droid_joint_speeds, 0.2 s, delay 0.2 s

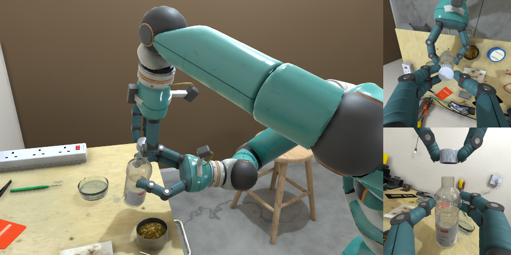R joints 54 40 -29 131 -41 -62 135, 602 -148 120, 98 2 20, -4 -94 33, 42, tips 0 -29 145, 12 32 147, -12 28 146. L joints 151 26 -86 52 -65 84 152, 598 -125 204, 13 -25 -96, -4 96 -26, 21, tips 0 19 146, 12 -20 147, -12 -17 146. Torso joints 261. Camera 657 461 549, -22 -85 -47, -97 24 2

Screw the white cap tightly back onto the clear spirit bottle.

[0.00, 0.00, 0.00, 0.00, 0.00, 0.00, 0.00, 0.79, 0.000, 0.000, 0.000, 0.000, 0.000, 0.000, 0.000, 0.000, 0.000, -0.03, 0.00, -0.01, 0.04, -0.01, -0.04, 0.02, 0.95, 0.000, 0.000, 0.000, 0.000, 0.000, 0.000, 0.000, 0.000, 0.000, 0.000]
